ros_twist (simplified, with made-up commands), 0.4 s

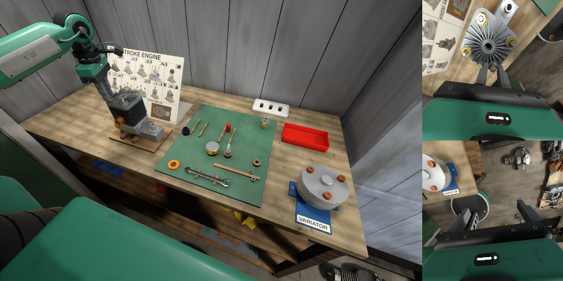R 397 -422 254, 0 0 -100, 0 -100 0, 110. L 491 578 216, 0 0 -100, -91 -41 0, 22. Base. Head 22 46. Camera 128 30 547, 64 26 -73, 37 -93 0

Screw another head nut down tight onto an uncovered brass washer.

right_twist: {linear: {x: 0.000, y: 0.000, z: 0.000}, angular: {x: 0.00, y: 0.00, z: 0.00}}
right_gripper: {position: 0.110}
left_twist: {linear: {x: -0.003, y: -0.020, z: 0.057}, angular: {x: 0.00, y: 0.00, z: 0.05}}
left_gripper: {position: 0.022}
cmd_vel: {linear: {x: 0.000, y: 0.000}, angular: {z: 0.000}}
head: {pan: 0.00, tilt: 0.00}
